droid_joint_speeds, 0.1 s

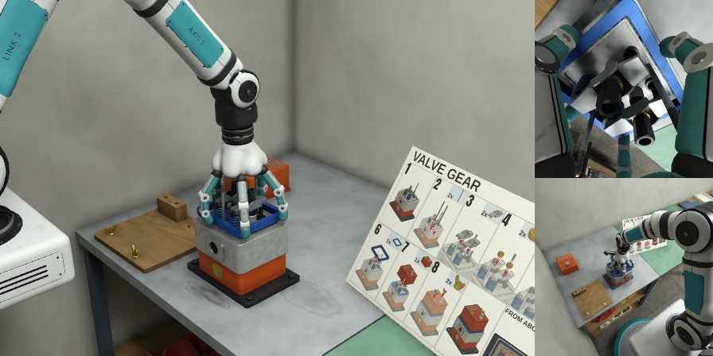R joints 2 27 113 0 39 88, 553 -14 152, 2 -1 -100, 1 -100 1, 146, tips 0 -82 147, 66 -22 147, 47 66 148, -47 66 148, -65 -21 147. Torso joints 744. Base. Camera -161 -920 755, 59 69 -42, 75 -66 -1

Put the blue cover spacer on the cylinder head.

[0.01, 0.02, -0.01, 0.00, -0.01, -0.01, 0.17, 0.000, 0.000, 0.000, -0.011, -0.002, -0.001, 0.000, 0.000, 0.000, 0.000, 0.000, 0.000, 0.000, 0.000, 0.000, 0.000, 0.000, 0.000, 0.00]
